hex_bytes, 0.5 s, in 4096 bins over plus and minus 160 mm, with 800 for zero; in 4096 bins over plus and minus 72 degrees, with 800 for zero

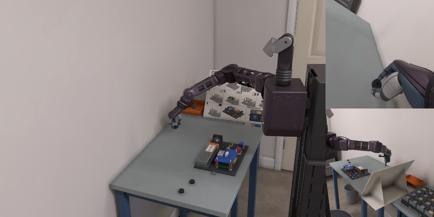R 21 934 1824, 0 100 1, -93 0 -37, 10, tips 13 22 104, 13 53 105, 6 37 55, -8 34 51, -18 33 45. Base. Camera 992, -2 41 91, 100 5 0

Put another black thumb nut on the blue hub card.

D4C62A7067FF7FA384FFF80080080080080080080180E7E380180C7E27FC80B7F4800800800
